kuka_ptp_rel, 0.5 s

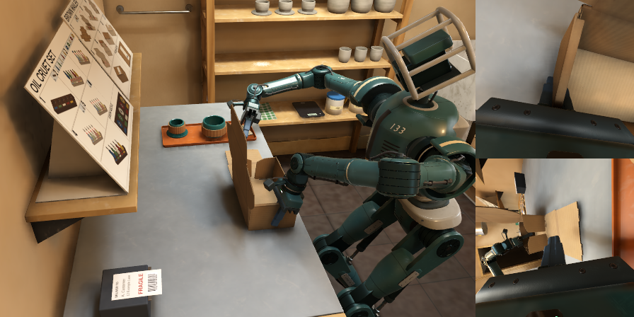R joints 68 76 -76 86 -31 59 -12, 502 -319 920, 32 84 -45, 14 -51 -85, 0. L joints 117 31 -125 109 -94 60 79, 492 130 885, 33 1 -94, 4 -100 0, 9. Torso joints 315. Base. Camera 779 1032 1728, -15 -82 -55, -99 16 3

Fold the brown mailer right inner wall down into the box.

R: PTP_REL {A1 -2.14, A2 -0.05, A3 -0.70, A4 -3.23, A5 0.72, A6 0.72, A7 1.02}
L: PTP_REL {A1 6.15, A2 1.53, A3 5.52, A4 -1.40, A5 9.02, A6 7.11, A7 -6.19}
L: GRIP(0.0)
